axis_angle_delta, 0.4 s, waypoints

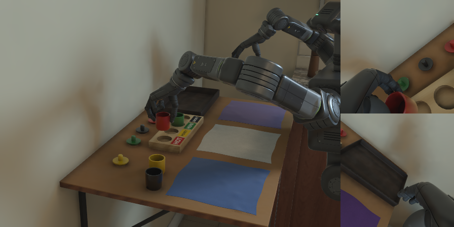R 454 -195 1083, 0 0 -100, 97 22 0, 96, tips 15 -12 123, 21 106 124, 4 106 125, -13 107 122, -28 104 102. L 513 366 1009, 0 0 -100, -97 -22 0, 43, tips 15 -16 124, 23 -74 125, 6 -74 125, -10 -43 56, -22 -42 51. Base. Camera -210 1457 1531, 50 -79 -36, -84 -54 1

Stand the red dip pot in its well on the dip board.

right position: 0.0 0.0 0.0
left position: 0.2 -1.0 -3.3; rotation: -0.93 -0.36 -0.07 0.3; gripper: 2.8; thumb: 0.1 -1.4 -0.3; index: -0.1 0.7 -0.1; middle: 0.1 0.8 -0.2; ring: 0.0 0.0 0.0; little: 0.1 0.1 0.1
